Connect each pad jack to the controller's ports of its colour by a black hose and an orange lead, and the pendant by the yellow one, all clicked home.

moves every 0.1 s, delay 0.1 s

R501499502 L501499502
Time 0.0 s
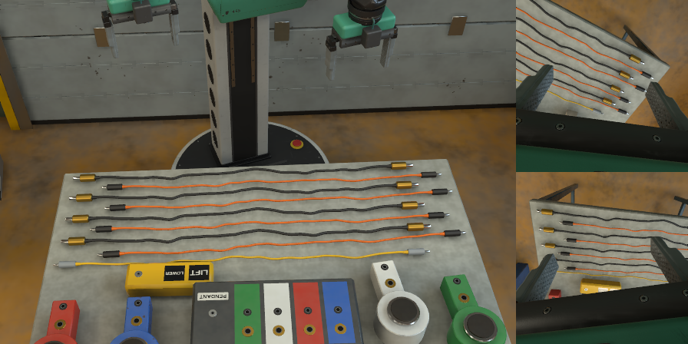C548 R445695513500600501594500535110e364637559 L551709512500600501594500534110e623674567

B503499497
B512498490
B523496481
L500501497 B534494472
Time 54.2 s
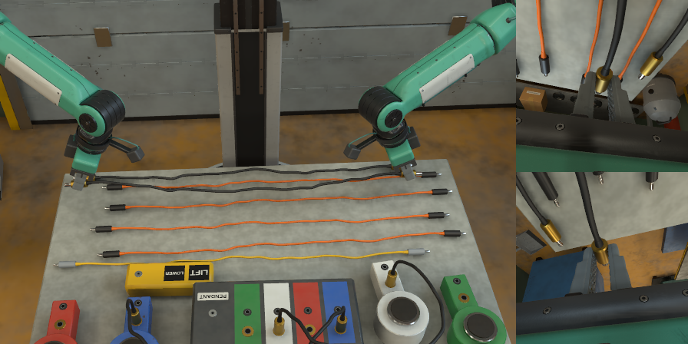C548 R406756478464593501497500400015e354672525 L584762493538592507484500599015e634680537

R511458470501508483500 L501469487498491515500
R514460467500508482500 L501470485498491515500
R516462464499509483500 L502470484498491514500
R518465462499509483500 L502470483498491514500
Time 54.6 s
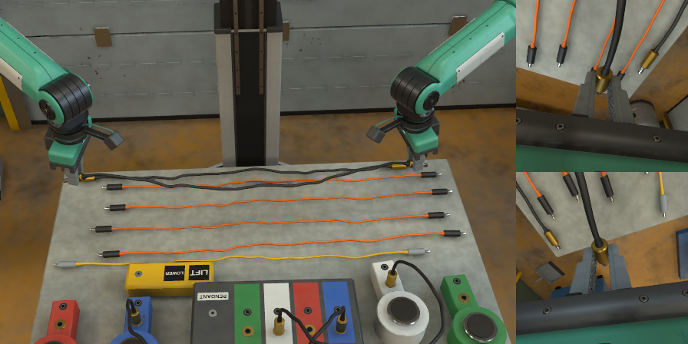C548 R411738464490599505486504401015e350663524 L584749487516599507472497596015e642671542

R521467460499508483500 L502470480497491515500
R524470459499508484500 L502471477497491515500
R526472458499508485500 L503472475497491514500
R529475457499508485500 L503473473497491514500
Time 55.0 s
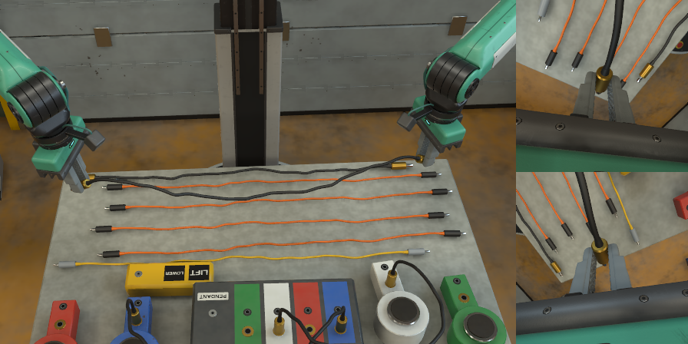C548 R421725447515599505475508403015e353663518 L585737478494600504460494591015e647663545

R531478458498508485500 L503473470496490514500
R533481458497508486500 L504474468496490513500
R536483459497508487500 L505475465495490513500
R539486460497508488500 L505477462495490513500
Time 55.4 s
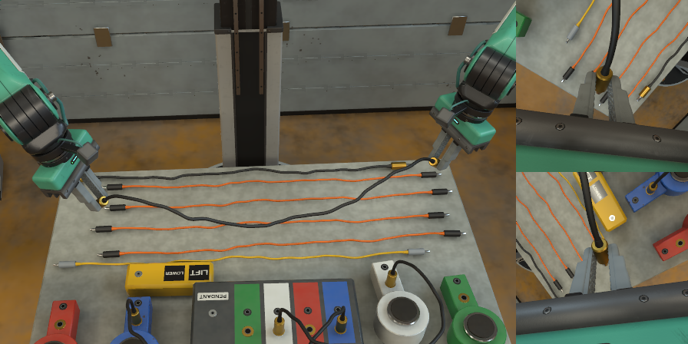C548 R435716429536593500466513407015e362666508 L587726464474597496449489585015e648660546

R541490462496507488500 L507480458494490513500
R543493463495507488500 L508484455493490513500
R544497466495507489500 L509490453492491512500
R546500468494506490500 L511497453491491511500
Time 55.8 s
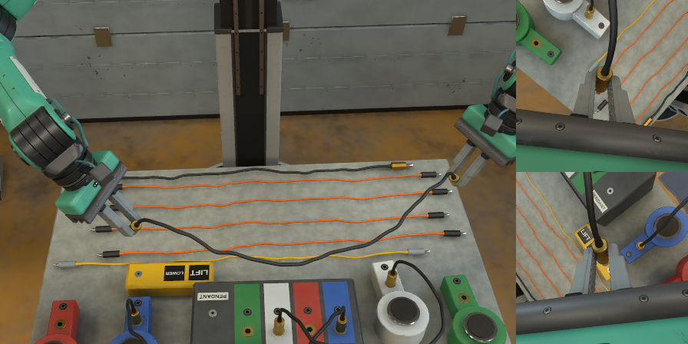C548 R454712412551585491459515410015e374671498 L590718445458589483439486578015e647661542

R547505471493506490500 L512508455490492510500
R548510474492506490500 L512520460489492509500
R548516478490505491500 L511531468487492508500
R546521481489505491500 L509538476486493507500
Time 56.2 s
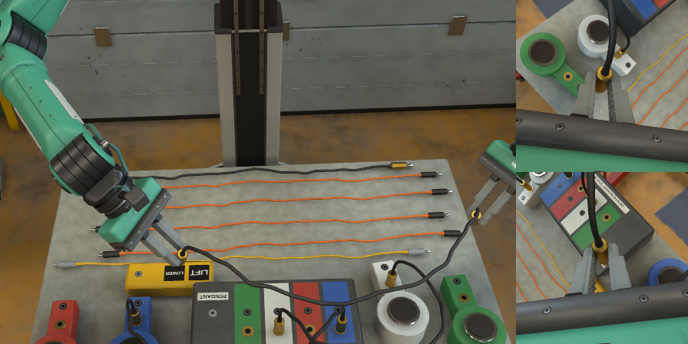C548 R475715399562576479454514412015e389677491 L596724426448578465432487572015e641668537

R542527484488504491500 L507542483485494507500
R538533486488504492500 L504542487485495507500
R530540488487504492500 L502542490485496506500
R522543490487503492500 L501540492485496505500
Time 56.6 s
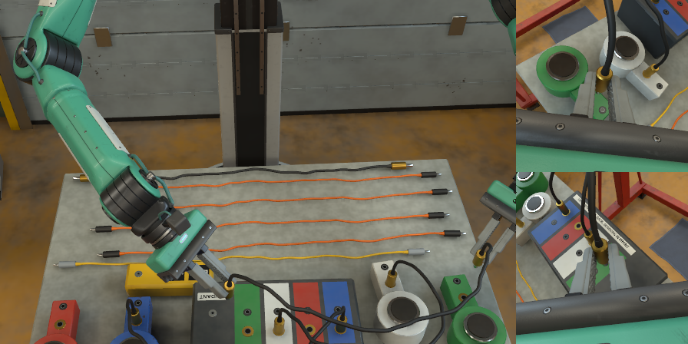C548 R493727392570562464450506414015e403686491 L600741418444562445427494568015e634682538

R511536494490502495500 L499531496489497504500
R503524497494502498500 L498520498
R499512500 L498508500498500500500
L498502501
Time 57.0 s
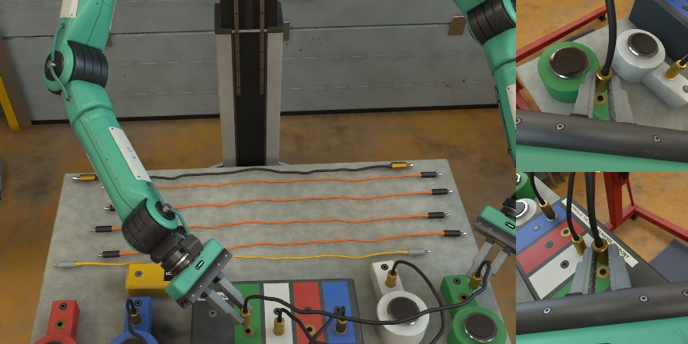C548 R498741389572553455448500415015e414695495 L600753415443552436425499566015e624693539

hold
hold
hold
hold
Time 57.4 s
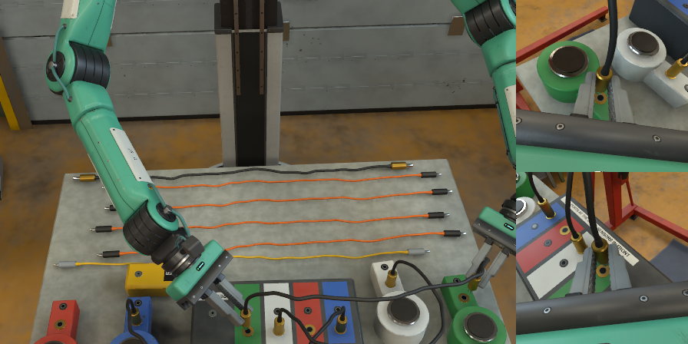C548 R498741389572553455448500415015e414695495 L600753416443552436425500566015e623694538

R498498501
R497497501 L498497502
hold
hold
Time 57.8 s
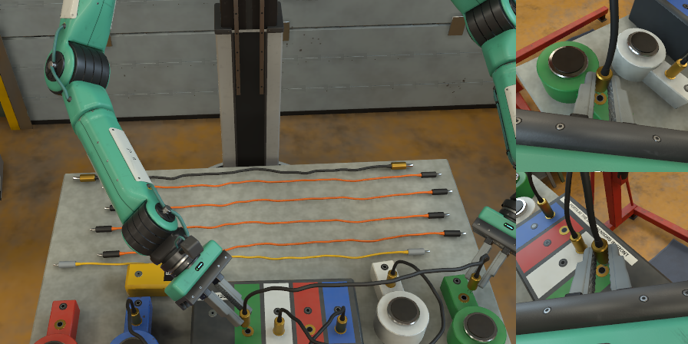C548 R498741389572553455448499415015e414695495 L600753416443552436425500566015e623694539

L499498501
hold
R499499502
R500503504 L498502502
R501511507 L497510505
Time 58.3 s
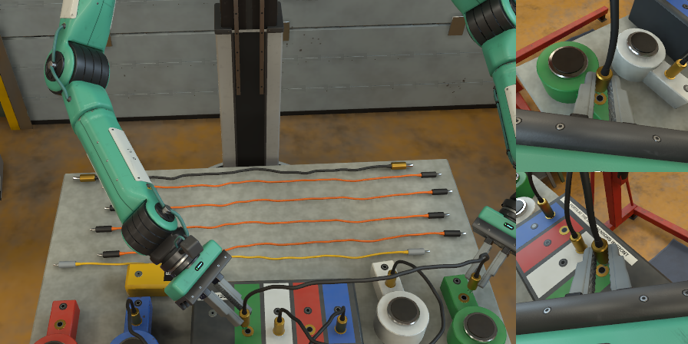C548 R498741389572553455448499415015e414695495 L600753416443552436425500566015e623694539

R501514507 L497513505
R501510504 L497509502
R501506502501500500500 L497505500
R502504501 L497504499
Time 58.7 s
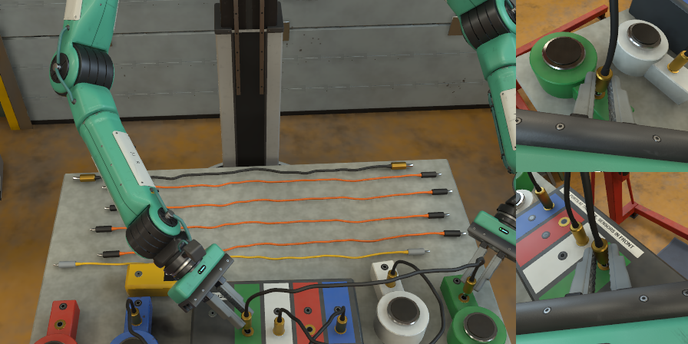C548 R499746391572553455448500415015e415697497 L599758416443552436425500566015e621696538

R501505501 L498505500
R499507501 L499506501
R499509502 L499508502500500499500
R498512502501500502500 L499509501501500499500
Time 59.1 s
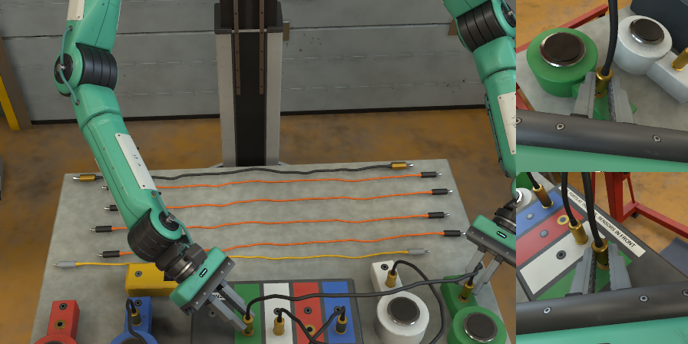C548 R499748391573552455448500415015e418697496 L599760416443551436425500566015e619697537

R498513502 L499510501502500498500
R499511502
hold
hold
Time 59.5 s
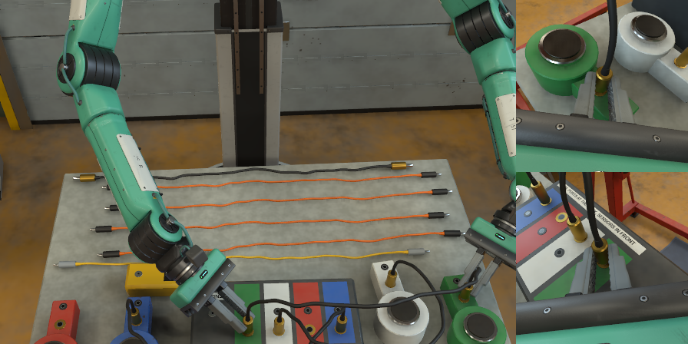C548 R499749391572552455448499415015e419697496 L599762416444552436425501566015e618697536

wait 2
R499504502501500501500 L499502501501500500500
R499499502501500500510 L499499501500500501510
R499498502501500500507 L499498501500500500507
L499498501
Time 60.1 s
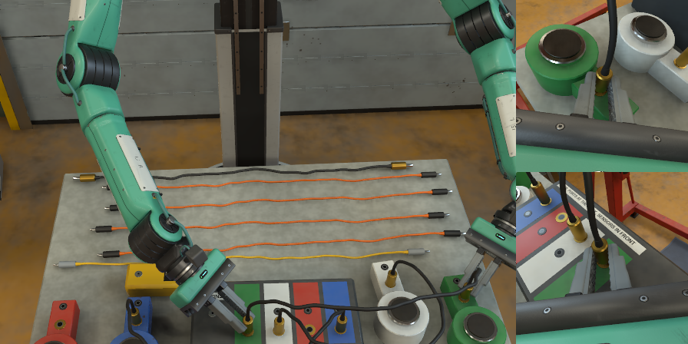C548 R499749391573552455448500415019e418698497 L599762416443552436425500566019e618697536

hold
R499495502 L499495502
R501483500 L497483500
R503471499 L495472497501500499500
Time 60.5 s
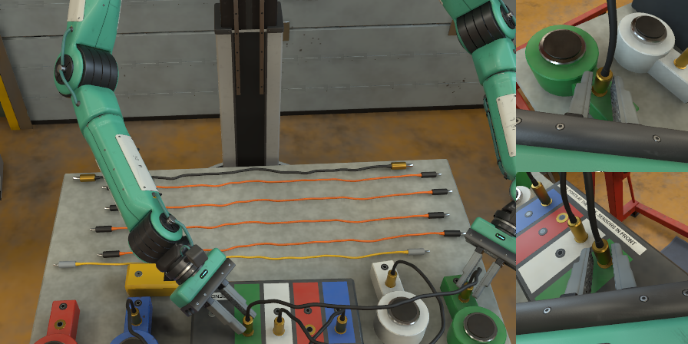C548 R499749391572553455448500415022e417697497 L599761416444552436425500566022e619697537

R502476499 L496478498
R500490501 L498490500
hold
R499499501
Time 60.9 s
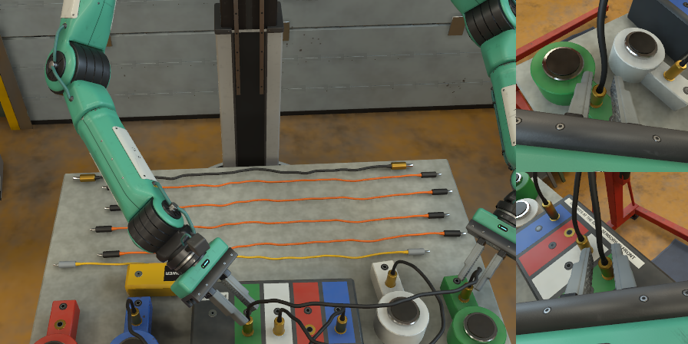C548 R500741390572553455448500415022e414695495 L597754415444553436425500566022e623694538

R499499501500500500487 L499499501500500500487
L499498501
hold
hold
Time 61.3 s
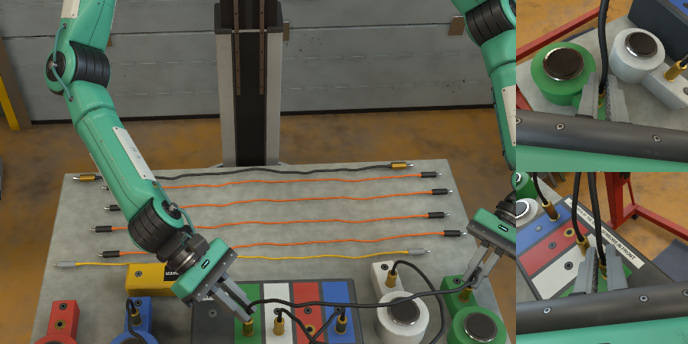C548 R500741390572553456448500415009e414695495 L597754415444553437425500566008e623694538

R499500501 L499500501
R499505501 L499505501
R499511502501500501500 L499511501501500499500
R499515502501500502503 L499514502502500498503
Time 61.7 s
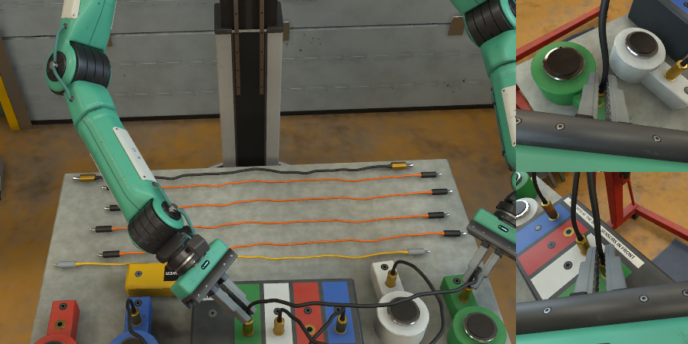C548 R500742390572553456448500415009e415695495 L598755415444553436425500566008e622694537

R498518502502500503503 L499519504503500498503
R499522501503500503495 L498523502503500498495
R501524500503500503500 L498525500504500497500
R501524500
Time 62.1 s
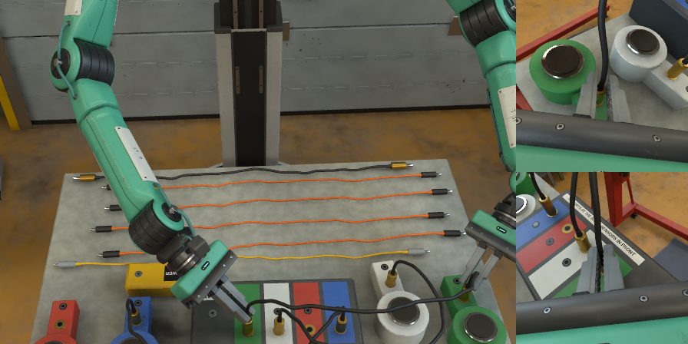C548 R500743390572553455447499415005e418695494 L597756415445554436425501566008e620695535

R498524501 L499521502
hold
L499521501504501498497
hold
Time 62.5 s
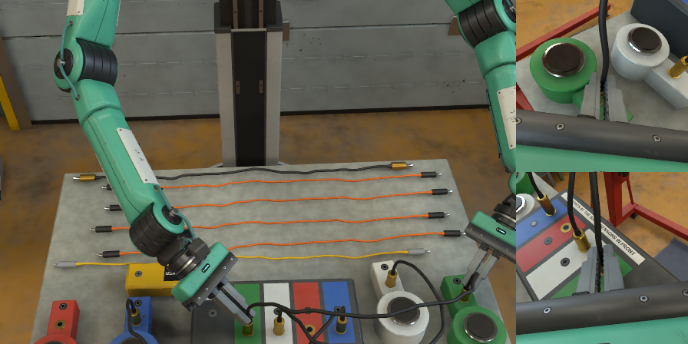C548 R500744390572553455447499415005e419695494 L597756415445554436425501566005e620695535

hold
hold
hold
L498521502504500498508
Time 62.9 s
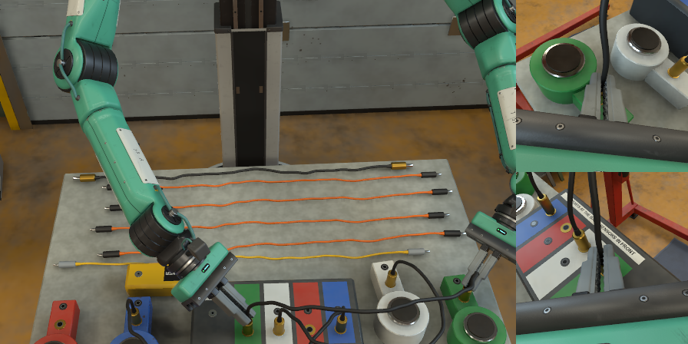C548 R500744390572553455447499415005e419695494 L598756415445554436425501566004e620695535

hold
R501521501 L498522501
R502523500503500504500 L496523500505500497500
R500524501 L498524501
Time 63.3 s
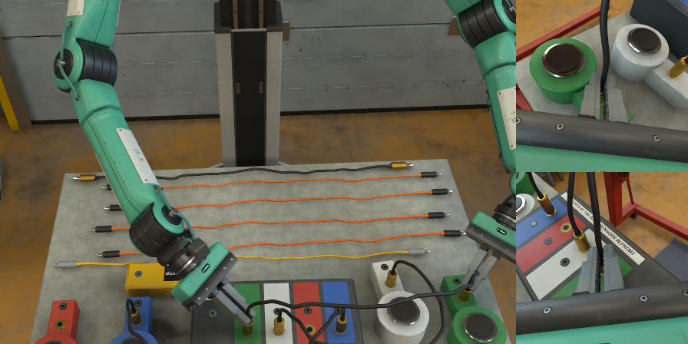C548 R500744390572553455447499415005e419695494 L598756415445553436425501566005e620695535

R497524503504499504500 L500524503
R499524503 L500524502
R501524503 L500524500
R500524502 L498524501
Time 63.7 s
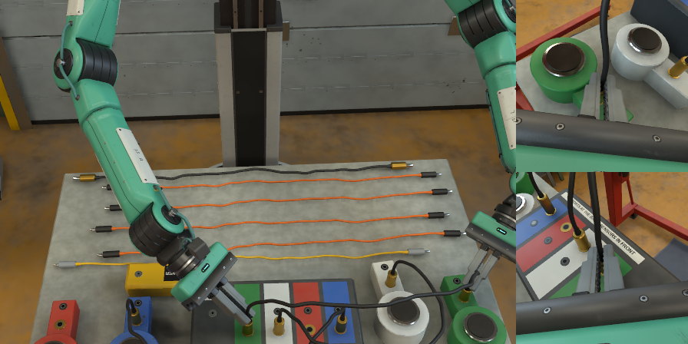C548 R500744390572553455448499415005e419695494 L598756415445553436425501566005e620695535

R499524499 L496523503
R498517499503500503500 L497517503503500498500
R499509502502500501500 L499509501502501500500
R499503502501500500500 L499503500501501501500
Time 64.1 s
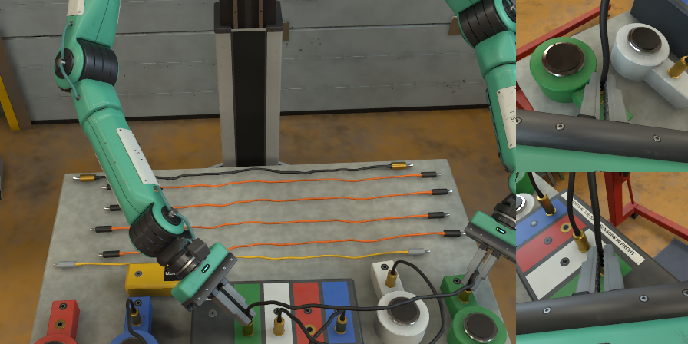C548 R500744390572553455448499415005e418695494 L598756415445553436424501565005e620695536

R499499502500500500500 L499499500
R499497503500500500500 L499497501500500500500
hold
R499497502
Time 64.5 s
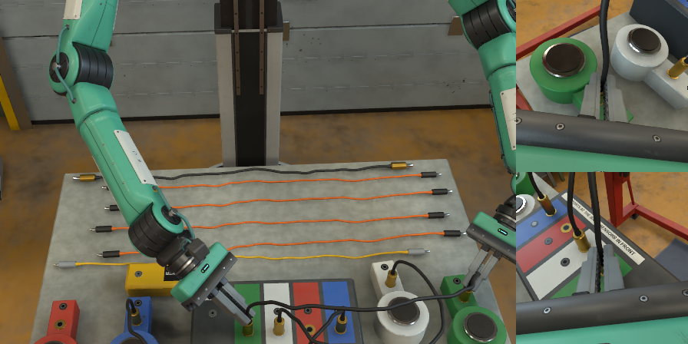C548 R500744390572553455447500415005e416696495 L598756415444553437425499566005e622695537

hold
hold
hold
R499498502500500500516 L499497501499500500516
hold
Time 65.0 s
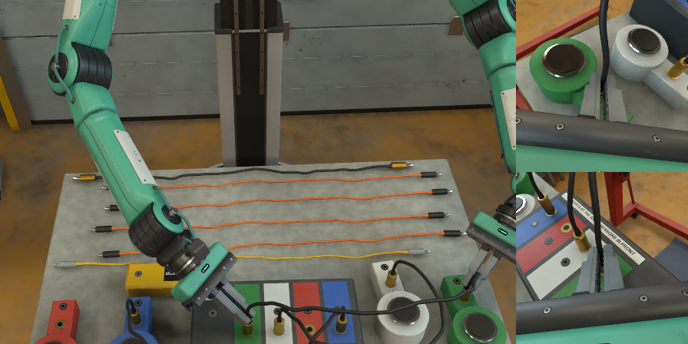C548 R500744390572553456447500415005e415696495 L598756415444553437425500566005e622695537

hold
R498500502 L498501502
hold
R492498509 L502498511501500499500
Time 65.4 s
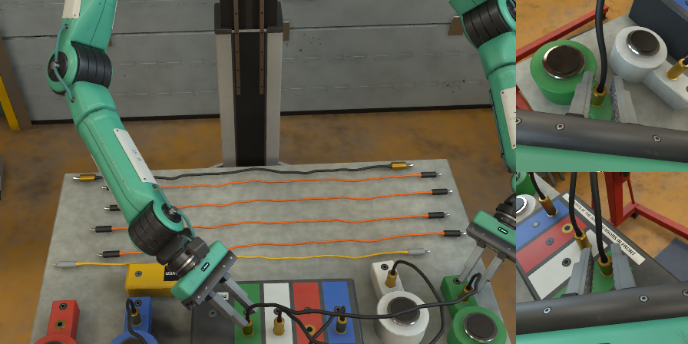C548 R500743390572553456447500415021e415695495 L598756415444552436425500566021e622695537

R482494520500499501500 L506493524501501498500
R472492532501498505503e462501517 L506490534502503494503
R468492540503496511500e457495515 L502490537505505489500
R467495543504495515500e458489512 L499493537507506485500
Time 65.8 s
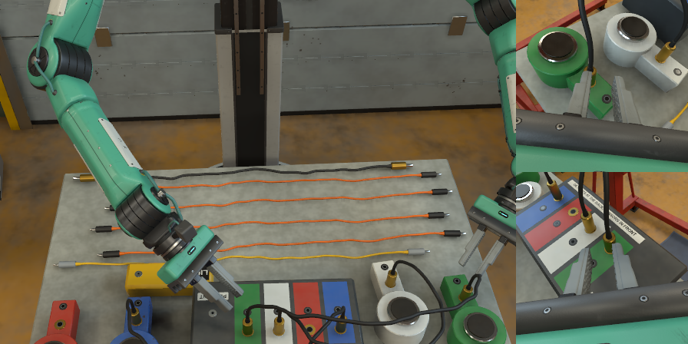C548 R491741399570558457449498414024e404696500 L600753425446558439427503568024e628691545

R467498543505494517500e461487511 L497496536507506484500
R467501543505494517500e465486511 L496497535507507484500
R466501543505494517500 L495498535508507484500
R466501543505494517500 L494497535508507485500
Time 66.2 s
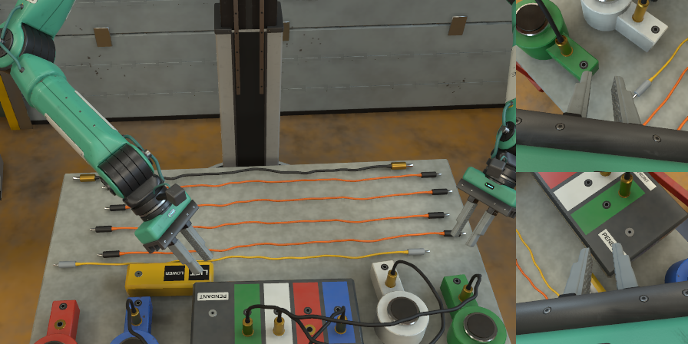C548 R477741417556576466457491410024e386691506 L598752440456576452435511576024e641678551

R466502543505494517500 L493498536508507485500
R466504543505495517500 L492499536508507484500
R466504543505495517500 L492499535507506484500
R466505542506494517500 L492500535507506484500
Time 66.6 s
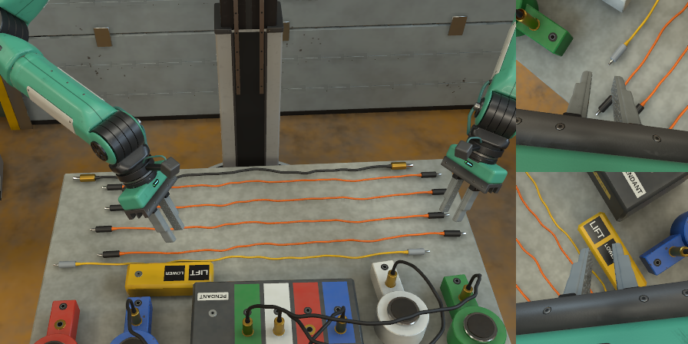C548 R462742435537589474467487407024e373684511 L595751455471589465446516583024e646669554

R465505541506494517500 L492501535508507484500
R465506541505495517500 L492501535508507484500
R465507542505495517500 L492502535508507484500
R465508542505495517500 L492503536508507484500
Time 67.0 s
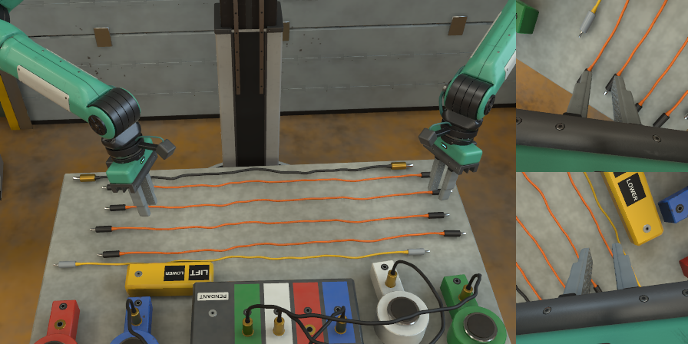C548 R447744452516597483477486404024e364679516 L592752470491597477459517589024e647667554

R465509541506494517500 L492503535508506485500
R466510540506494517500 L492504534508506485500
R465510540505495517500 L492505534508507484500
R465511540505495517500 L492505535508507484500
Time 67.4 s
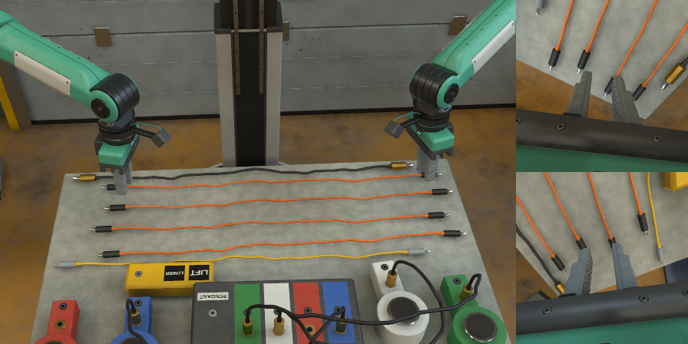C548 R432748469492599490489489401024e358675520 L588753484511599489471514595024e645670553

R465511539505495517500 L491506535507506484500
R465513538505495517500 L492508534507506484500
R465515538505495517500 L492509533508507484500
R466517537505495517500 L493512532508506484500
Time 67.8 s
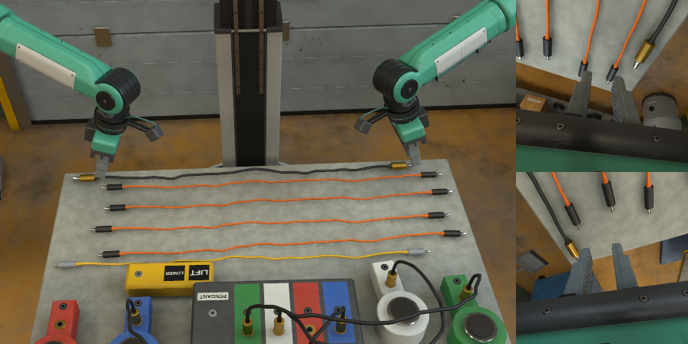C548 R417753485468595494498493400024e354673526 L585756499534594497484509598024e641677550

R467520535505495517500 L494515531508506484500e482519485
R475520526503496513500 L496515524506505488500e486510481
R485517516502497508500 L498513513503503493500e490503482
R494510507 L499509506502501497500e494501488
